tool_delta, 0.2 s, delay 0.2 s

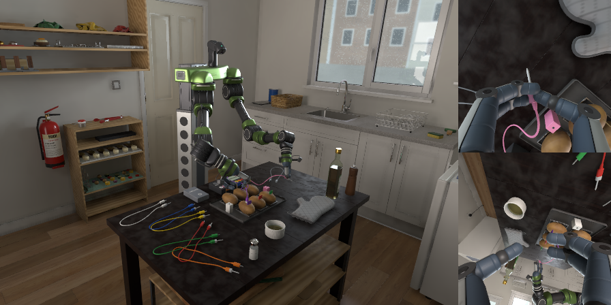R 57 556 1185, 43 85 29, -84 26 48, 34, tips 0 -26 129, 12 25 131, -12 25 131. L 351 695 1612, 13 99 2, -21 5 -98, 0, tips 0 7 128, 12 -1 127, -12 -13 131. Base. Camera 1549, 1 32 95, 100 -2 0

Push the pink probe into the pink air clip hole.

R500500500500500500499t500501500i500501500m500501500 L460521486488466489500t500495498i500502499m500514491 B500500500
